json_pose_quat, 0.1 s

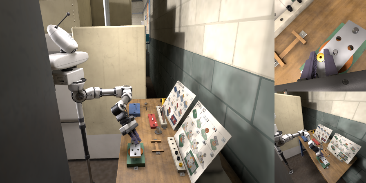R 744 -200 82, 61 -20 -77, -34 -94 -2, 17. Camera 1011 -1083 699, -27 91 -32, 96 28 -3
{"arm": {"position": [0.744, -0.200, 0.082], "rotation": [0.050, 0.926, -0.164, 0.337], "gripper": 0.017}}

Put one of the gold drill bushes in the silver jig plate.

{"arm": {"position": [0.744, -0.200, 0.078], "gripper": 0.000}}
